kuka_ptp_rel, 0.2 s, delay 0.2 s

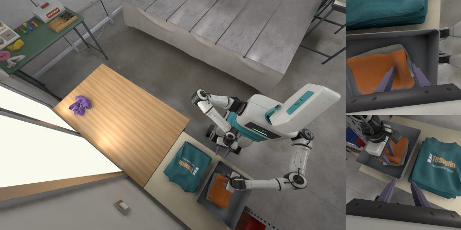R joints 136 51 -119 137 -87 62 75, 396 -141 196, 40 18 -90, 18 -98 -12, 52. L joints 97 3 -107 64 -76 79 -32, 530 -1 62, 0 0 -100, -100 1 0, 56. Torso joints 318. Base. Camera 622 -399 1241, -29 -20 -94, -50 86 -3

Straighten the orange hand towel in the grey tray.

L: PTP_REL {A1 -0.25, A2 -1.47, A3 0.16, A4 -1.30, A5 0.05, A6 0.16, A7 0.23}
